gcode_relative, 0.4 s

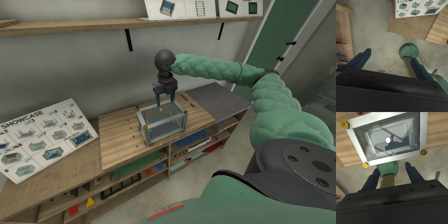R 556 -237 1164, 1 0 -100, 1 -100 0, 70. L 495 601 1434, 0 0 -100, 0 -100 0, 110. Base. Head -27 43. Camera 131 -35 1536, 65 -33 -69, -45 -89 0

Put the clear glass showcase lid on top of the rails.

T1 G91 G1 X-2.8 Y0.0 Z2.3
T2 G91 G1 X0.9 Y0.2 Z-0.4
